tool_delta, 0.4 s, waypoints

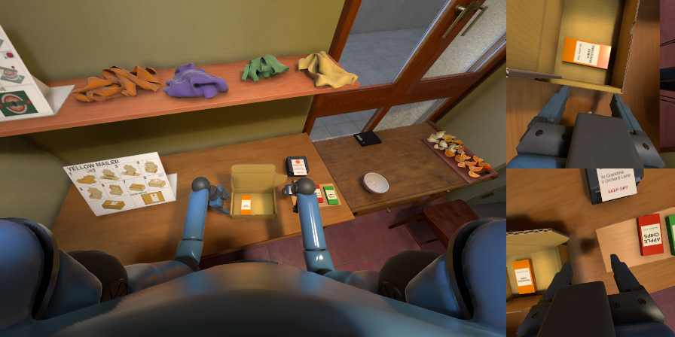R 197 784 386, -1 93 37, 100 1 2, 72. L -134 834 339, 38 92 1, 0 1 -100, 79. Base. Head 0 56. Camera 913, 0 83 56, 100 0 0

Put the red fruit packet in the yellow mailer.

R520655522499500499500 L499500503499499500501 B500500500 E501500
